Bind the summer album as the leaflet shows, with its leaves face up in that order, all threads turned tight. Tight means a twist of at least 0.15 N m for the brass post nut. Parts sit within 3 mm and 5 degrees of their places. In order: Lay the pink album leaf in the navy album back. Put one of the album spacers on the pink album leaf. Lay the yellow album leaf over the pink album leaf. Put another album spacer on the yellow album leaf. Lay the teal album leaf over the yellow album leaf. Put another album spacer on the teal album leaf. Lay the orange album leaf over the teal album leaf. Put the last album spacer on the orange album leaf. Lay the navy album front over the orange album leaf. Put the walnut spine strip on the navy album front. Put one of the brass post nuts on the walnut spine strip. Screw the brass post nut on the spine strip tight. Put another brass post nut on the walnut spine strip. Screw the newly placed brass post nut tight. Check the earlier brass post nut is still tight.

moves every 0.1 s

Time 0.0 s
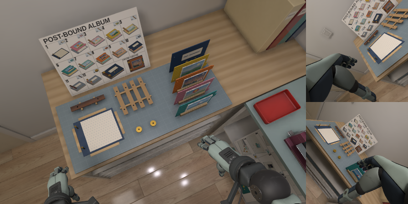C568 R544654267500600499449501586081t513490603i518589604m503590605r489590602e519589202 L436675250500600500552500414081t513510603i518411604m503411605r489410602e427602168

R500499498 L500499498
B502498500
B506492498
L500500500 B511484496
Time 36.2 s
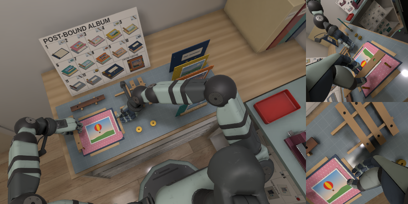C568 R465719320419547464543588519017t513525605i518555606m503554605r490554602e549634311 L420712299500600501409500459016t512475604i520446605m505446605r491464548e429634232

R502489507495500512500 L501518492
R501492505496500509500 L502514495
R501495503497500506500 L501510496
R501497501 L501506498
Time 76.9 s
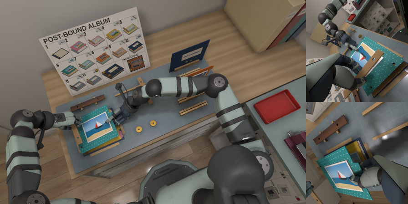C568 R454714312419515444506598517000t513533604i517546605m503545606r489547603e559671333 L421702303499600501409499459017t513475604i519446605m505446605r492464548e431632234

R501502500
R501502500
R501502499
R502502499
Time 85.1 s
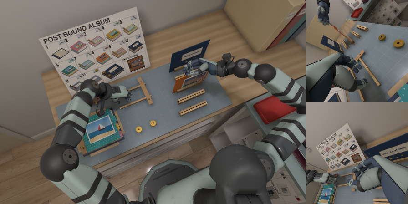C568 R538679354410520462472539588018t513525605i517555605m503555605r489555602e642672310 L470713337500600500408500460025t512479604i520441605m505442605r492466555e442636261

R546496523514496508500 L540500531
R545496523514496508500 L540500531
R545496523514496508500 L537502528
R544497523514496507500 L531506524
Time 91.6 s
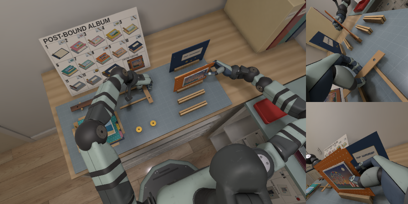C568 R561706367410515459458498591000t513533604i518546606m503546605r489548603e647681303 L491722355501600501409501459017t513475604i520446605m505446605r492465549e456648281

R489467493494501496500 L499471498
R481465489491501495500 L495471495
R473466485487501493500 L489475491
R467473483485501491500 L480482485
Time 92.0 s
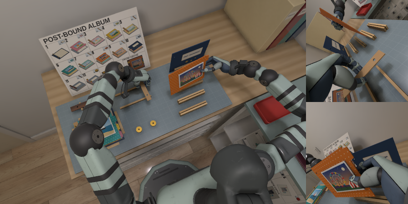C568 R552692363411517458461517590000t513534604i518546606m503546605r489548603e648678302 L488710353501600501409501459017t513475604i520446605m505446605r492465549e455642277

R463481480485501491500 L471488478
R460488479485502492500 L465493474
R459492478485502491500 L462495472500500501500
R459494478484501491500 L462496471
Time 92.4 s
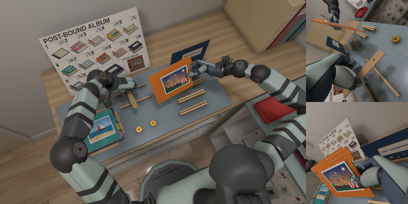C568 R534687354412519456467543584000t513534604i518546606m503546605r489548603e643673309 L472707341500600501409500459017t513475604i520446605m505446605r492465549e447636266

R459494478484502492500e475485527 L462496471
R459493478485502492500e471484527 L462496472
R459494477484501491500e466481527 L462496471
R459496478484502491500 L461496471
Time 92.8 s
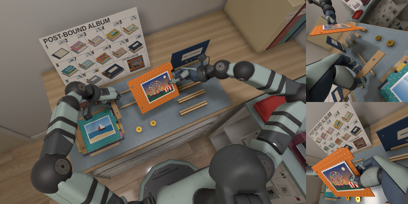C568 R517685344414519453476566571000t513534604i518546606m503546605r489548603e630665321 L455706329500600501409500459017t513475604i520446605m505446605r492465549e440633254

R459500478485502492500 L461496471
R459506478485502492500 L462496471
R458512479484502491500 L463496472
R459518479484501491500 L463496472499500501500
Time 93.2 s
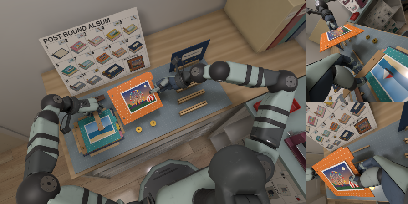C568 R498689335415520451488583554000t513534604i518546606m503546605r489548603e611658330 L439704316500600501409500459017t513475604i520446605m505446605r492465549e435631244

R459522479484501492500 L462496472
R459522479484502492500e451506514 L464495473
R460521479484502492500 L468496476
R460521480485502492500 L477497481
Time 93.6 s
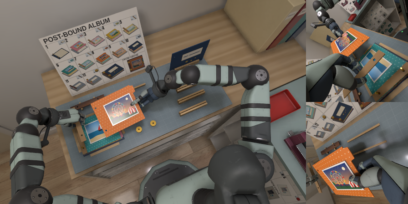C568 R479699325417518448501595532000t513534604i518547606m503546605r489548603e590659335 L423703305500600500409500459017t513475604i520446605m505446605r492465549e432631236

R460522480485502492500 L486497488
R463521480485501492500 L494498494
R466519482486501493500 L499499498
R475514487490501495500
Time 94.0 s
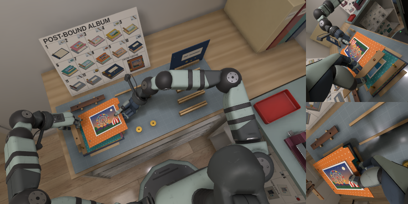C568 R463708317418517446513599511000t513534604i518547606m503546605r489548603e568663334 L420703303499600500409500459017t513475604i520446605m505446605r492465549e432631235

R485508491494501497500
R494503495497501499500
hold
hold
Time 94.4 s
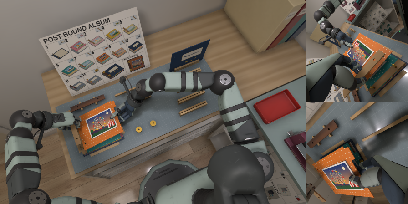C568 R460710315418516446515599506000t513534604i518547606m503546606r489548603e563665333 L420703303499600500409499459017t513475604i520446605m505446605r492465549e432631235

hold
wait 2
R502499500 L502499499
R503500500 L503499500
R503500500
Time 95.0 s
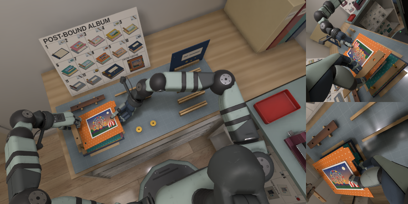C568 R460710316418516446515599507000t513534604i518547606m503546606r489548603e563665333 L421703303499600500409499459017t513475604i520446605m505446605r492465549e432631235

hold
hold
R498501497501500500500
R495502495502500500500
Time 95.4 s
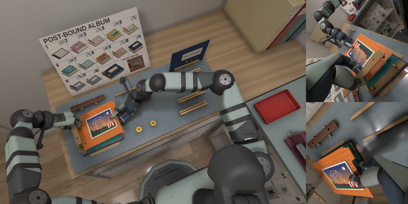C568 R459711315418517446515599508000t513534604i518547606m503546606r489548603e563665333 L421703303499600500409499459017t513475604i520446605m505446605r492465549e432631235

R492504494503500500500
R490505493504500500500
R491504494504500500500
R494503496503501500500
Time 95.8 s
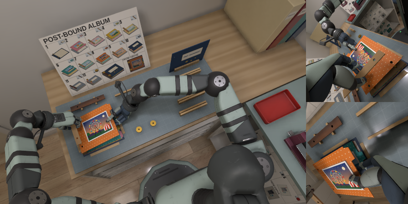C568 R455713313418520447516598512000t513534604i518547606m503546606r489548603e558664331 L421703303499600500409499459017t513475604i520446605m505446605r492465549e432631235

R497501497
hold
hold
hold
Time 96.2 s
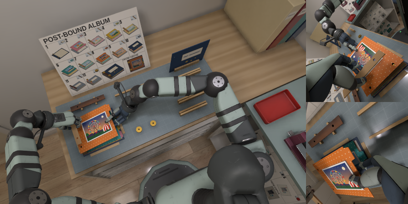C568 R454713312417521447516598513000t513534604i518547606m503546606r489548603e557664331 L421703303499600500409499459017t513475604i520446605m505446605r492465549e432631235

R502500499500500501500
R502501499
R502502500
R502502500
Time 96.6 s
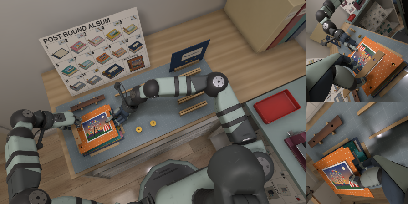C568 R454714312417520447515598513000t513534604i518547606m503546606r489548603e557665331 L421703303499600500409499459017t513475604i520446605m505446605r492465549e432631235

R502502499
R502502499
R502502499
R501503500
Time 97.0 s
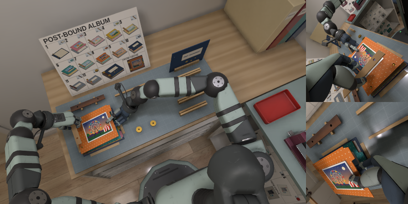C568 R455715312417520447515598513000t513534604i518547606m503546606r489548603e557666331 L421703303499600500409499459017t513475604i520446605m505446605r492465549e432631235

R501503500
R501502499
hold
hold
hold
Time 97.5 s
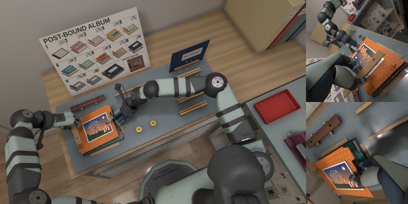C568 R454716312417520447515598513000t513534604i518547606m503546606r489548603e557666331 L421703303499600500409499459017t513475604i520446605m505446605r492465549e432631235

R502502499501501499500
R502504498502501497500
hold
hold
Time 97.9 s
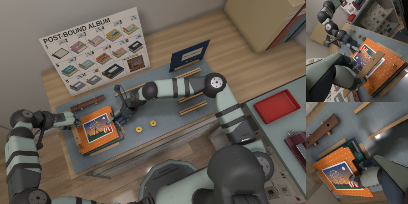C568 R455718312418523448518597515000t513534604i518547606m503546606r489548603e556666331 L421703303499600500409499459017t513475604i520446605m505446605r492465549e432631235

hold
R501499500
hold
Rt502515494
R502500499501501499500t501508497i500496498m500498499
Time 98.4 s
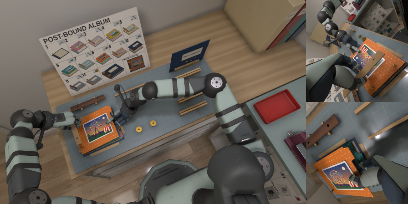C568 R454718312417523448518597515000t513534604i518546606m503546606r489548603e556666331 L421703303499600500409499459017t513475604i520446605m505446605r492465549e432631235

R502501499502502497500t499500500i500501500m500501500
R503503500503505493500t500499500r500501500
R504505500504507490500
R504505500505508488500t500499500i500501500m500501500r500502500
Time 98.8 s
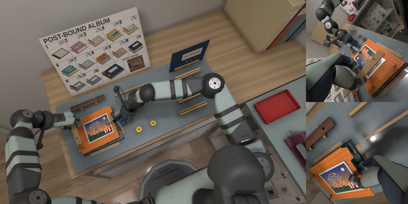C568 R455720312417533455529594517004t513532605i518548606m503548606r489548603e553662329 L421703303499600500409499459017t513475604i520446605m505446605r492465549e432631235

R505506501505507487500t500499500r500502500
R507505502505505487500t500495499i500506499m500506499r500505500
R508503502505503488500t500493499i500506499m500506499r500506500
R510501503504501490500t500494500i499505500r500504500
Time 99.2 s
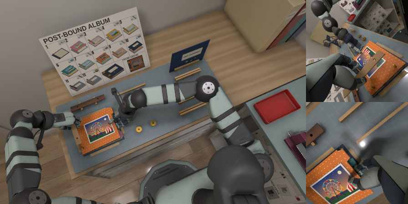C568 R457722314421550464546587521009t513529604i518551605m503551605r489552603e545657323 L421703303499600500409499459017t513475604i520446605m505446605r492465549e432631235

R512500504503500493500m501502500 L502500499
R513498505 L502503497
R514495506500500500500i500499500 L502507495
R513490508498500504500 L501512493500500499500
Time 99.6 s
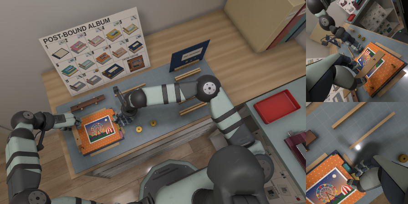C568 R463722316425558467553582524018t513524604i518555606m504554605r489555603e547654323 L421705302499600500409499459017t513475604i520446605m505446605r492465549e432631235

R511485509497500508500e525505515 L501517490500501498500e491510497
R508483509496500511500 L500520489500501498500e491511497
R504484509494500513500 L501520490
R502486507495499512500 L501516493500501499500
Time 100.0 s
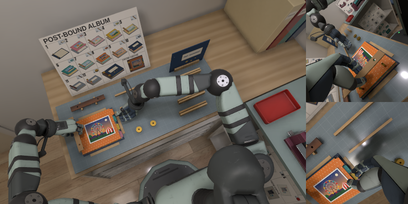C568 R465715320417543463539590518018t513524604i518554606m504554605r489555603e559657330 L421713298502600500408502460017t513475604i520446605m505446605r492465549e429635233

R501490505496499509500 L501512496
R501494503498500505500 L501509497
L501505498
R501499499500500501500 L501502499
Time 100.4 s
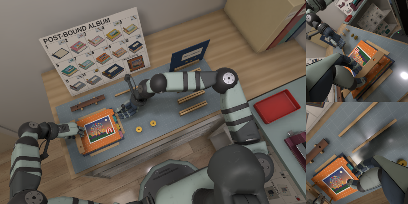C568 R465712322414535462532594515018t513524604i518554606m504554605r489555603e563659332 L421718297503600500408503461017t513475604i520446605m505446605r492465549e428636234

hold
hold
hold
hold
L501500500
